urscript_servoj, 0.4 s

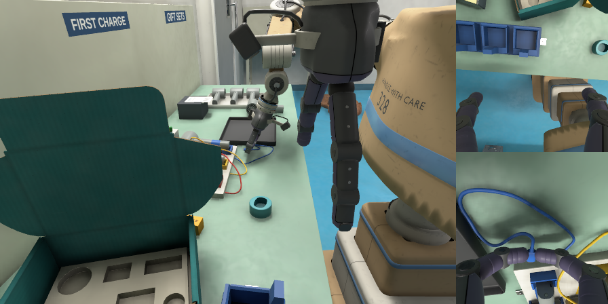R joints 114 41 -124 131 -65 -21 102, 380 -285 17, 34 -2 -94, 28 96 7, 6, tips 0 -12 129, 0 11 130. L joints 157 29 -119 113 -76 52 -104, 319 240 273, 0 0 -100, 0 -100 0, 126, tips 0 75 146, 0 -74 147. Torso joints 393. Base. Camera 397 482 419, 6 -88 -47, -100 -4 -5
servoj([1.9947, 0.7229, -2.1683, 2.2946, -1.1273, -0.3664, 1.7787]) # right
rq_move(242) # right
set_thumb([0.000, -0.012, 0.129]) # right
set_index([0.000, 0.011, 0.130]) # right
servoj([2.7462, 0.5066, -2.0709, 1.9721, -1.3280, 0.9119, -1.8148]) # left
rq_move(0) # left
set_thumb([0.000, 0.075, 0.146]) # left
set_index([0.000, -0.074, 0.147]) # left
set_torso([0.393])
set_base([0.000, 0.000, 0.0000])

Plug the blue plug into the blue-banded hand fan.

servoj([2.0792, 0.8901, -2.0624, 2.0010, -1.0792, 0.1463, 1.6801]) # right
rq_move(255) # right
set_thumb([0.000, -0.003, 0.124]) # right
set_index([0.000, -0.004, 0.121]) # right
servoj([2.7453, 0.5063, -2.0714, 1.9717, -1.3277, 0.9111, -1.8151]) # left
set_base([0.000, 0.000, 0.0002])
